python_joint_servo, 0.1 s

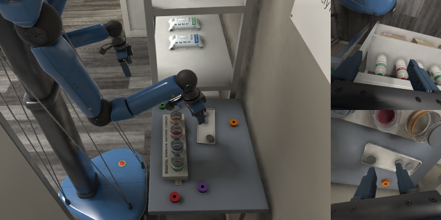R joints -8 7 105 4 -98 -15, 519 -141 114, 23 11 -97, -41 91 0, 41. L joints 7 -41 140 1 -91 -7, 222 229 93, 15 0 -99, 0 100 0, 94. Torso joints 833. Base. Camera 390 -888 962, 0 68 -73, 100 -5 -4
right.servo_j([-0.131, 0.127, 1.838, 0.076, -1.718, -0.265])
right.gripper.move(0.041)
left.servo_j([0.119, -0.717, 2.449, 0.015, -1.581, -0.121])
left.gripper.move(0.094)
torso.move(0.833)
base.move(0.000, 0.000, 0.000)

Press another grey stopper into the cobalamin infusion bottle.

right.servo_j([-0.077, 0.186, 1.665, 0.083, -1.607, -0.305])
